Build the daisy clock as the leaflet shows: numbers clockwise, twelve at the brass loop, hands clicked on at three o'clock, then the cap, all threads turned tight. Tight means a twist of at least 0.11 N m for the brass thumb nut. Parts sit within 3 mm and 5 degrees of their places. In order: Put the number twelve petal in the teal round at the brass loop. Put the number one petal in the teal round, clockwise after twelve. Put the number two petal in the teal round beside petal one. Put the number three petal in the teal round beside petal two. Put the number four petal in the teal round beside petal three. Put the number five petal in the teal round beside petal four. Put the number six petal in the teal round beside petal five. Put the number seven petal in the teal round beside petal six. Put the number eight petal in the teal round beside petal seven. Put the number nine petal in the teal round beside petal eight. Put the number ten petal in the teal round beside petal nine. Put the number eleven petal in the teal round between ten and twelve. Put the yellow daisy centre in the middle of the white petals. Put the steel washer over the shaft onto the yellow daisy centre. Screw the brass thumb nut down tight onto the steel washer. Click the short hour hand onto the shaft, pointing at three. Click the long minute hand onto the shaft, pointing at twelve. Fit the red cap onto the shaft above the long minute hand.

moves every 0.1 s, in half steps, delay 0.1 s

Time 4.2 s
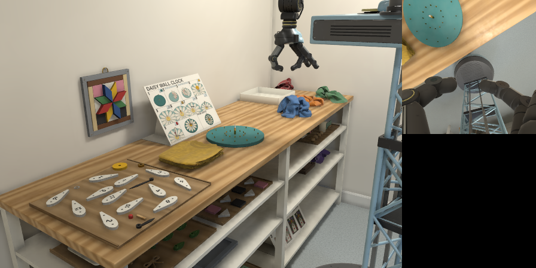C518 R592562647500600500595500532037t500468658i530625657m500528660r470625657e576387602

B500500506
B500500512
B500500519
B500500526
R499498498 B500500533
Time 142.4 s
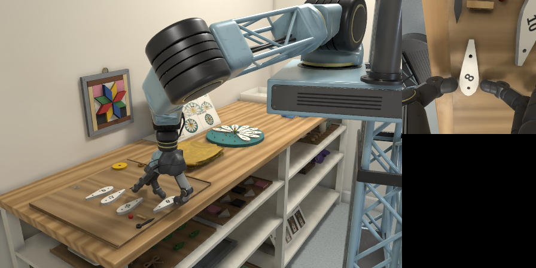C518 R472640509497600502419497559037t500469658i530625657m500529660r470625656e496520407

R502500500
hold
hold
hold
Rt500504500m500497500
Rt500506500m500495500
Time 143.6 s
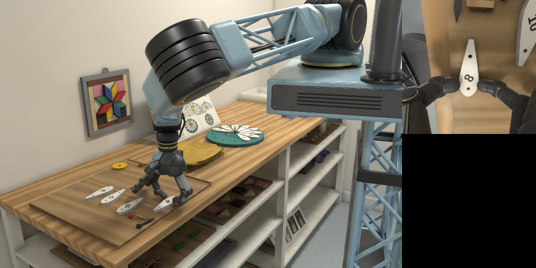C518 R472641509497600502419497559028t500472657i530624658m500523659r470623658e496520406

R500496500i500497503
R500494500t500504499i500494505m500494498r500495504
R500488500t500505499i500493505m500493498r500497503
R500480500i500495504m500492497r500497502
R503456505502506500500t500506498i500496503m500491497r500497502e503472495
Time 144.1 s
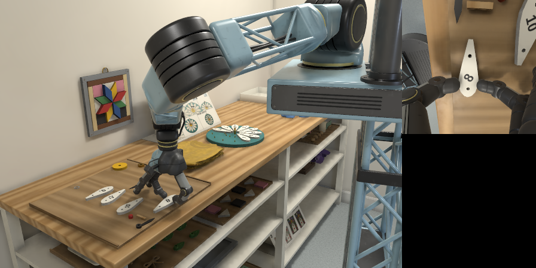C518 R472639509497600502419497559027t500473658i530616664m500523660r470618663e496519406

R507424515502514500500t500507497i500496503m500490496e500448498
R518412539500526500500m500489496r500495503e481440516
R533422573500538500500t500508497i500496503m500488495r500494504
R547452605500550498500i500495503m500487494r500493505e432474579
R554476620500560498500t500509496i500495503r500493504e420492600
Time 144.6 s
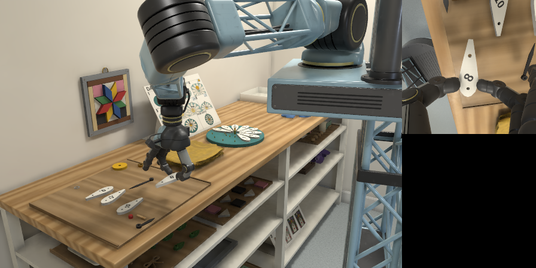C518 R477621519497600503434496575027t500473658i530611668m500523660r470611667e492507410

R557494623500566500500t500510496m500486493r500493504e418506612
R557498623500570500500t500510495i500494503m500485492r500494503e421504626
R559500623500574500500i500493504m500484492r500494504e428508631
R557500621502576500500i500492504r500493504e438504637
R556498619502578498500i500493504m500485493r500493503e447502641
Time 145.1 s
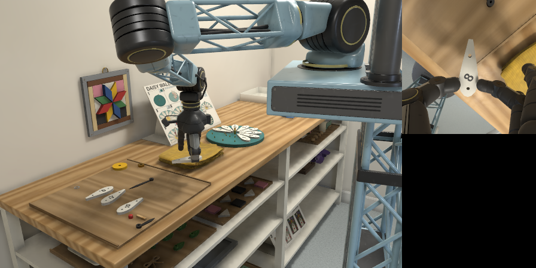C518 R492620551499600503490497599027t500473659i530602672m500523660r470602673e472507440

R554498618502578500500i500494503r500496502e455496644
R556502619502578500500m500486493r500497501e463500644
R556498617502578500500i500497501e474500646
R556498619502578500500e482504646
R557498621502578500500
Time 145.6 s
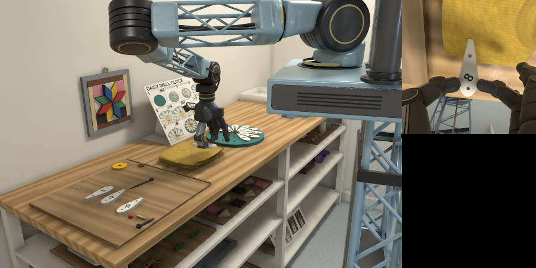C518 R506619581502600503557497582027t500473659i530595676m500523660r470595676e461506478

R557498623502578500500e501502651
R558500625500576500500
R559498623502570500500e520512641
R557498623502566500500e527514633
R559500623502560500500e534520628
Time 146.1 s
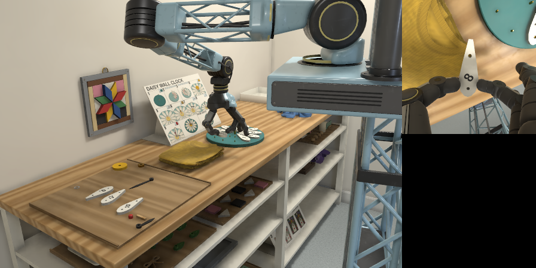C518 R522620613503600501596497529027t500473659i530594676m500523660r470595676e462506517

R558502625502554500500e542516628
R556518615502544500500e546526617
R545542595502526500500e543538595
R531560565502512500500e534548569
R515556534e519538535
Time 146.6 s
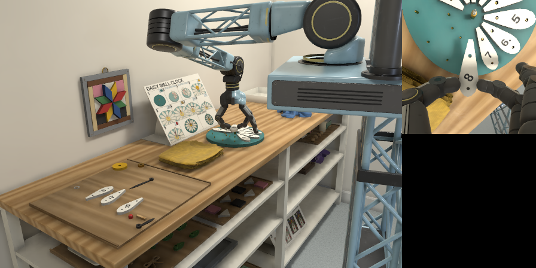C518 R535625641504600499600496491027t500473659i530595676m500523660r470595676e473513549

R504540509e506526509
R498518498e499512496
hold
hold
hold
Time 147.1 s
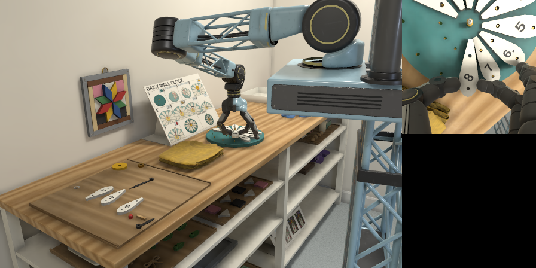C518 R536632644504600500599496490027t500473659i530595676m500523660r470595676e475519554

hold
Ri500504499r500503499
Ri500514492r500514492
Ri500514492r500514492
R498500498i500514492r500514492
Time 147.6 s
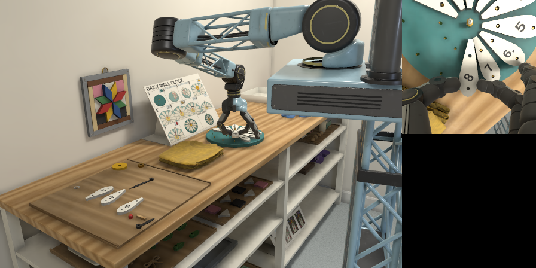C518 R536632644504600500599496490027t500473659i530602673m500523660r470602673e475519553

Ri500514491r500514491
R500500500i500513490r500513491
Ri500513490r500512490
Ri500510492r500510492
hold
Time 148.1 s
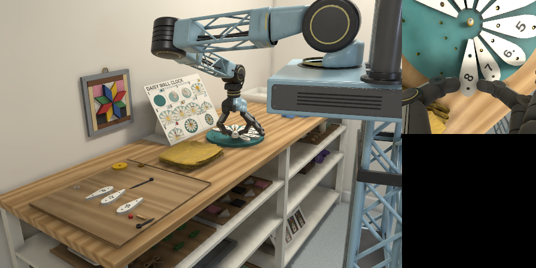C518 R536632643504600500599496490027t500473659i530623658m500523660r470621660e475519553

hold
R500500500502500502500
R500504500507500503500
R498508498509500502500
R498510498511500502500
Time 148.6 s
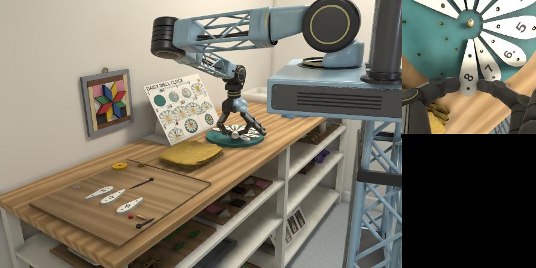C518 R536633644503600503600498490027t500473659i530626656m500523660r470626656e475519552

R498512498
R500512498504500501500
R500512500
R500510500
R500510500
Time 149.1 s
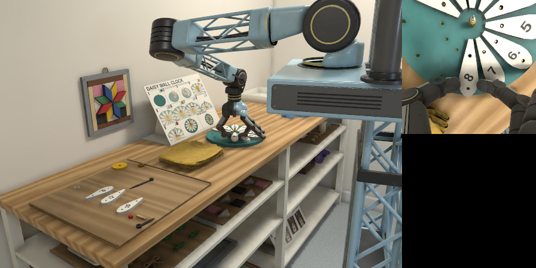C518 R536636643502600507600499491027t500473659i530626656m500523660r470626656e474520551

R500510500e502512502
R500508500e499512496
hold
hold
hold
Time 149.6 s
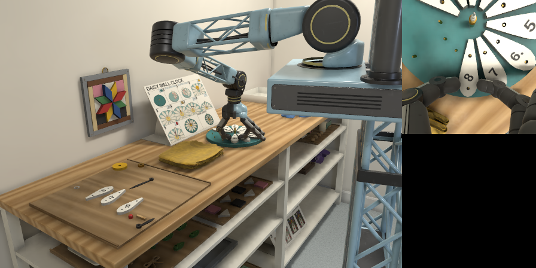C518 R535638643502600507600499490027t500473659i530626656m500523660r470626656e474522551

Rt500507496m500489495
Rt500503499m500496499
Rt500499500m500501500
hold
Rt500498500
Rt500498500m500503500
Ri500499501r500499501
hold
R502498500
R502484500
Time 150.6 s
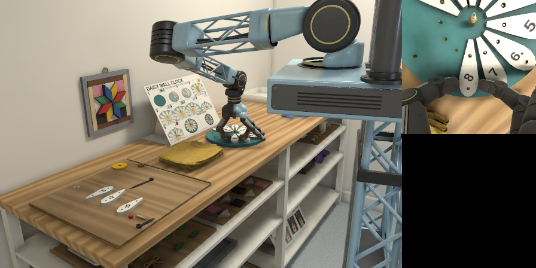C518 R535638643502600507600499490032t500471658i530626656m500526661r470626656e474522551

R500466498
R488436490500502500500e485460478
R473418475498504500500e478450462
R443426448498506498500
R422450424498508498500e458452402
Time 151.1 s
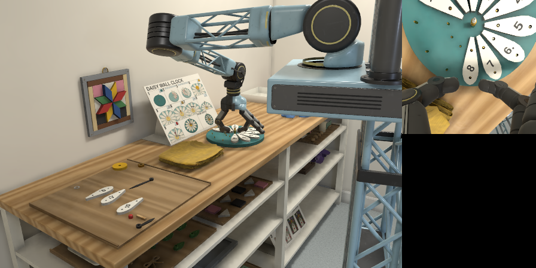C518 R533626641502600507599499489032t500471658i530625657m500527661r470625656e472514547

R404478409498510498500
R401494403498512498500e464474381
R400500406496512499500e471482383
R400500406496512501500t500500499e477484386
R400502406496514501500e484480389
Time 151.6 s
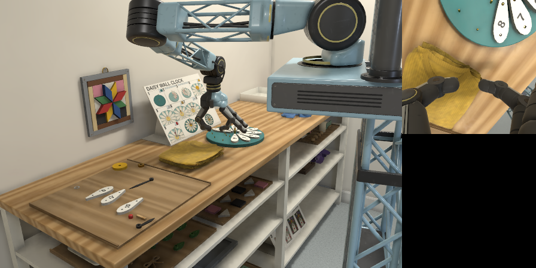C518 R510619619503600506598498480032t500471658i530625657m500527661r470625656e462505519

R401504403498514500500e490480390
R402500405498514498500e497480393
R400496406496514501500e500478400
R402500405496516501500e505482401
R400498408496516501500e508480407
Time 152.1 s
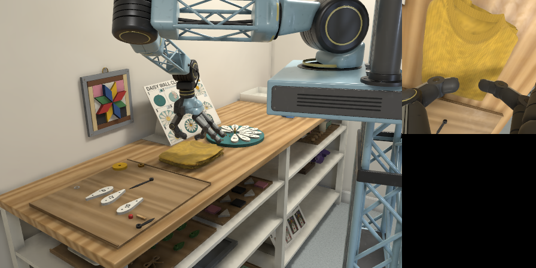C518 R485620595504600504594498467032t500471658i530625657m500527661r470625656e460500490

R404502405496514499500e511488412
R402498407496514501500e514484416
R402500407498514500500e515488424
R402500407498514500500e517490429
R400500406496514501500e517492433
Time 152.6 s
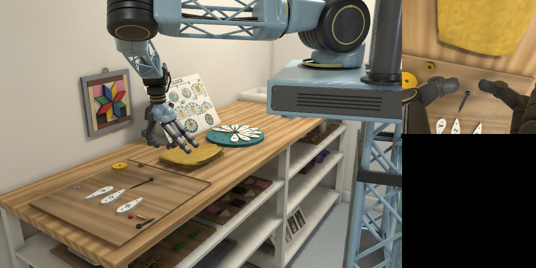C518 R459620571504600501589497454032t500471658i530625657m500527661r470625656e463497467

R402500405496514503500e518498437
R402500407498512502500e517504444
R402500407498510500500e516502450
R402506407498510500500e514508458
R407514411498510502500e513514463
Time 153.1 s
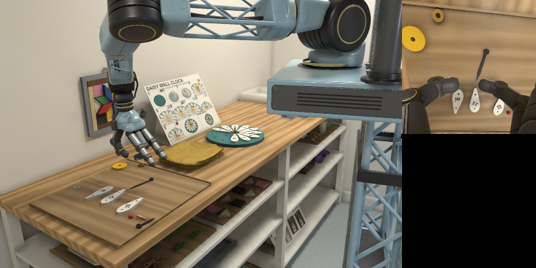C518 R433619546504600499583496444032t500471658i530625657m500527661r470625656e468496451

R422538424498508502500e506532478
R442558444e500542492
R470562471498502502500e494542499
R488544492e495528503
R500522500
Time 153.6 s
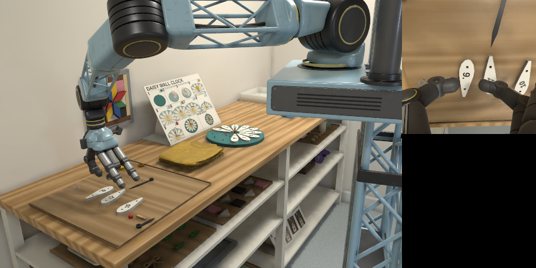C518 R415630529504600498579496439032t500471658i530625657m500527661r470625656e469505446

R500508500
hold
hold
R499508504500504500500t500499500m500502499
R499520504500508500500t500498500
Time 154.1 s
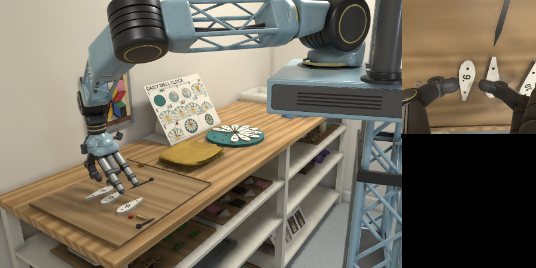C518 R415633529503600498579497439032t500471658i530625657m500527661r470625656e469507447

R499530504500508500500
R498532502500506500500
R500526502500504500500
R500518500e500520500
R500508500e500510500
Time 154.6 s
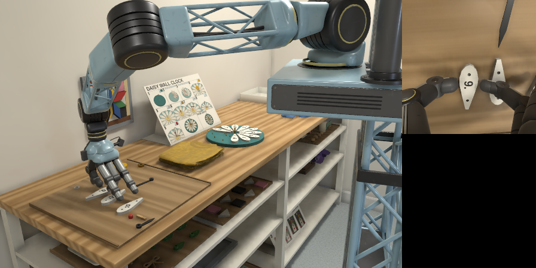C518 R415639530503600498576496435036t500469658i530625657m500528660r470625656e468510449

Re500504500
hold
hold
Rt500503500m500499500
Rt500506500m500495500
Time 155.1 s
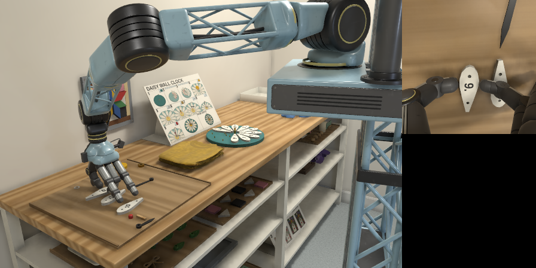C518 R415640530503600498576496435036t500469658i530625657m500528660r470625656e468512449

hold
hold
Rm500496500
Rt500500499i500499501m500495498r500499501
Rt500506496i500496504m500486493r500496504
Rt500512493i500492507m500478488r500492507
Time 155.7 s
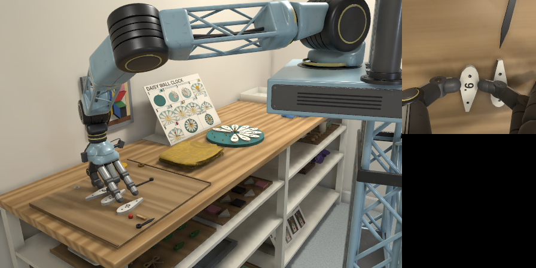C518 R415640530503600498576496435028t500474658i530625657m500525660r470625656e468512449

Rt500513493i500491508m500478488r500491508
Rt500514493i500492507m500477488r500492507
R500498500i500491507m500478489r500491507
R500496500i500493505m500479490r500492505
R500492500t500513493i500495504m500480490r500494504
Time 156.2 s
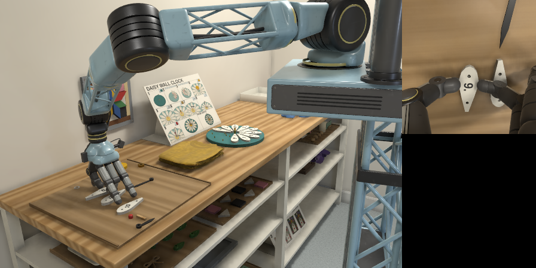C518 R415640530503600498576497435027t500473658i530614666m500524660r470614666e468512448

R500484500t500512494m500481491
R502470502m500482491r500494504
R508440509500490500500t500511495m500483492e503462493
R516414519500478500500i500499500r500495503e503446495
R542416547500462500500i500499501m500484493r500499501e501446504
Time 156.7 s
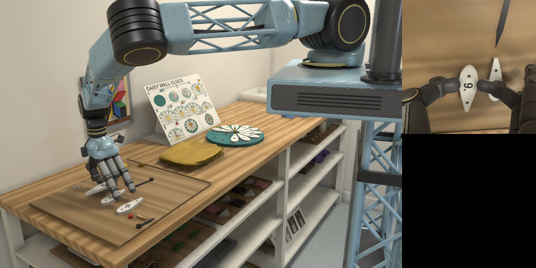C518 R416631531503600498579497438027t500473658i530608670m500524660r470604673e469504447

R568434574500450500500t500510495i500498501e493442528
R582466592500442498500i500496502e485422566
R582488592500438498500i500498501m500485493r500503498e482400602
R576498585500436498500t500509495i500497502e486392623
R573498577500436500500i500496502m500486493e495396627
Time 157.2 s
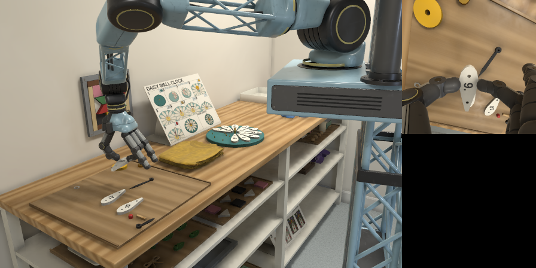C518 R431620548503600499597497476027t500473658i530604672m500524660r470605672e467488459

R570498574500436500500e502414622
R567498572500436500500i500499501e507432609
R563500573502438500500i500498501e509454594
R563500571502438500500i500499500e509468584
R565500569500436500500i500502498e510474582
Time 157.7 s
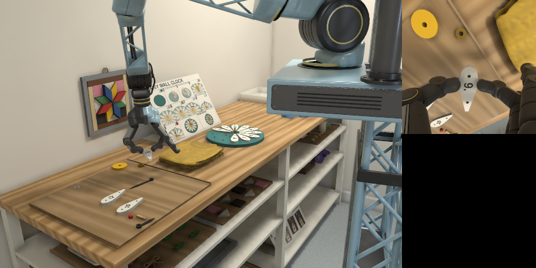C518 R449620567503600501594497533027t500473658i530602674m500524660r470605672e467467489

R565498569500436500500i500500499
R565498569500436500500i500497501
R563498571500434500500
R563500569500434500500i500494502e524476591
R563500569500434500500e526482589
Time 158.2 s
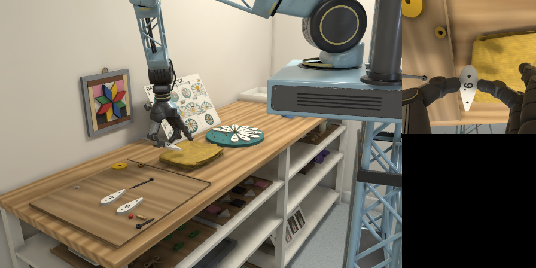C518 R466620585502600502561497579027t500473658i530598675m500524660r470605672e471460512

R565498569500434500500e532480591
R565500571500434500500
R568500574500434500500
R568498576500434500500
R573498577500432500500
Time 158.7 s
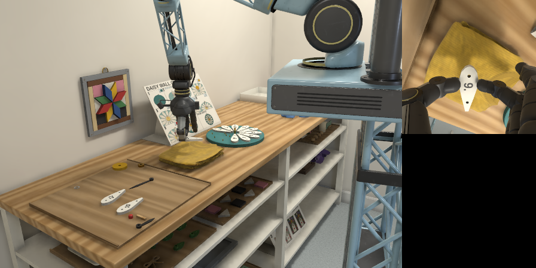C518 R482620604500600503505497600027t500473658i530594676m500524660r470605672e481455537

R578498584500430502500e568486605
R583498589500430502500e572490604
R586500593500432500500e578496603
R587500597502436500500e581500600
R591504600500442500500e582510596
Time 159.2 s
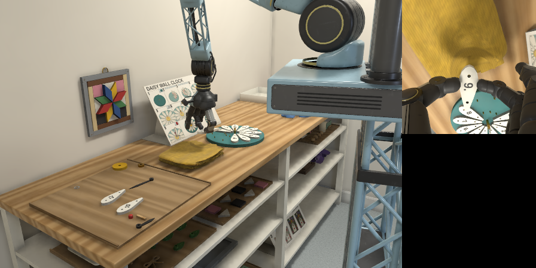C518 R505620628498600502441497581027t500473658i530594676m500524660r470605672e502452569

R589514597500450500500e579520590
R575540581500466500500e563542581
R554558558502482502500e544554567
R528558529
R508542509
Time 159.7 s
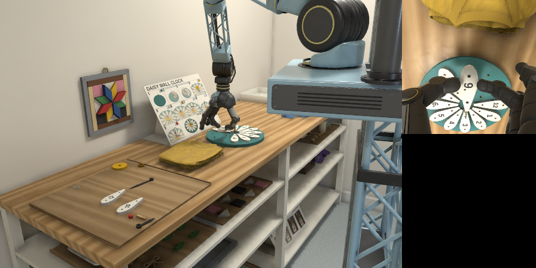C518 R524629648497600501418497558027t500473658i530594676m500524660r470605672e516462587

R498520498
R500506498
R500500500
hold
hold
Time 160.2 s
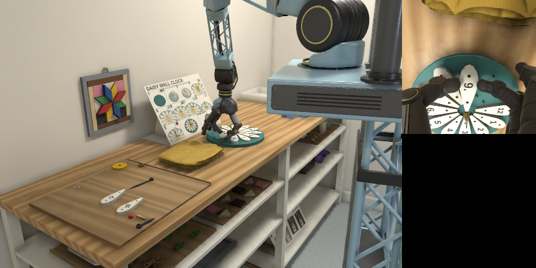C518 R524633648497600502418497558027t500473658i530594676m500524660r470605672e517464589

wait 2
R498498498
hold
R498500498
hold
R502500500i500502500r500506496
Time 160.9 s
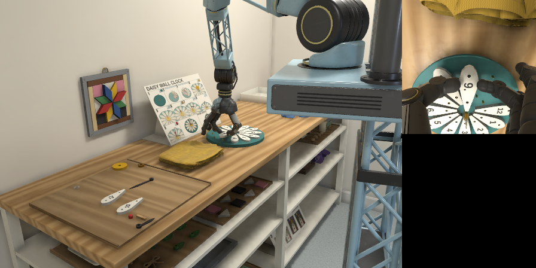C518 R523633648497600502419496558027t500473658i530594676m500524660r470605672e516464588

Ri500511494
Ri500514492
Ri500514492r500505496
Ri500514491r500505496
Ri500512492r500505496
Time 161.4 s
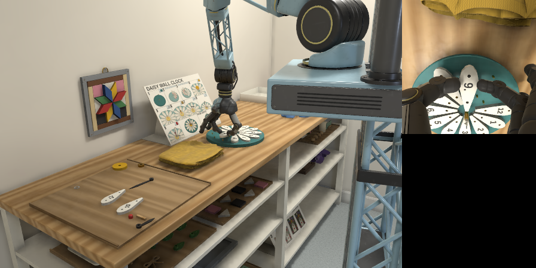C518 R524633648497600502419496558027t500473658i530608668m500524660r470610669e517464588

Ri500510493
Ri500507495
Ri500505496
hold
hold
R500500500
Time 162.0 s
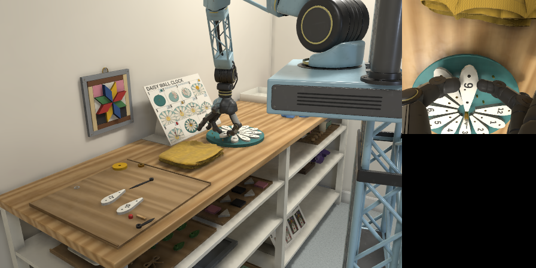C518 R524633648497600502419496558027t500473658i530621659m500524660r470610669e517464588

R500506500500500498500
R500510500
R498512498500498498500
R500510500
R500510500
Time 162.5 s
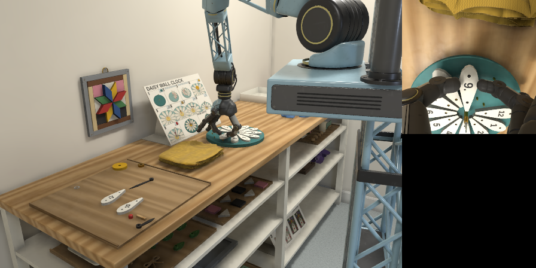C518 R523635648498600502418498557027t500473658i530622659m500524660r470610669e515465588

R500512500
R500512500
R502510498
R500506498
hold
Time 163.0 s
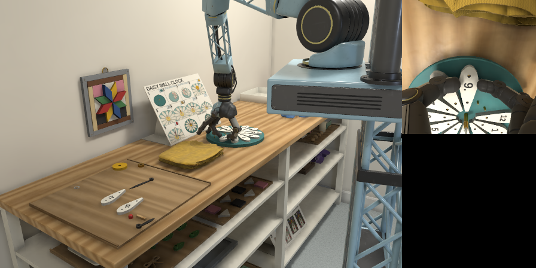C518 R524638648499600502418498557027t500473658i530622659m500524660r470610669e515468589

R500502500
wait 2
Ri500502499
Rt500504498i500501500m500493497r500503498
Rt500499500i500499500m500499500r500501500
Ri500498501m500501500
hold
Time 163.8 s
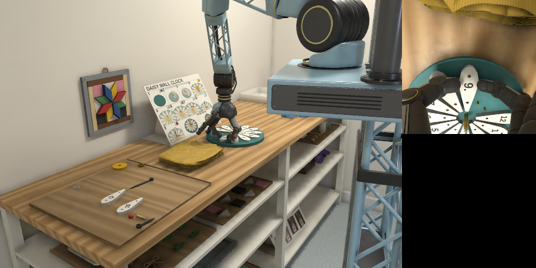C518 R524638648499600502418498557027t500473658i530623658m500524661r470611668e515468589

Rt500498500m500502500r500499501
Rt500497500m500502500r500500501
Rm500502500
Rt500497501
R500492500t500497501
